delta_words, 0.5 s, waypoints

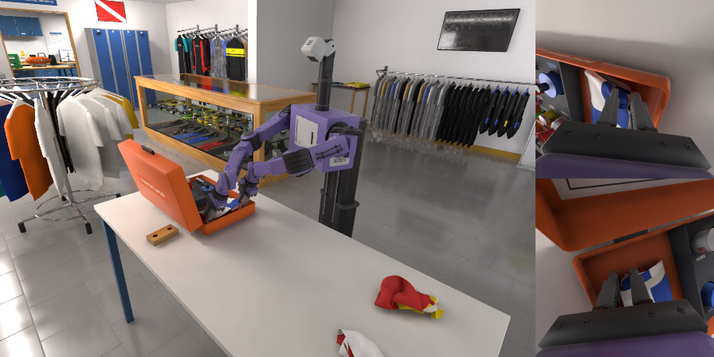R -254 713 1166, -46 88 13, -53 -39 76, 23. L -110 712 1307, -32 90 28, 59 42 -69, 23. Base. Camera 776, 1 41 91, 100 -2 0

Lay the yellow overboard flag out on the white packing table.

R right 80 up 127 near 38 tipaway 0 open 3 L right 80 up 128 near 38 open 3 B500500500
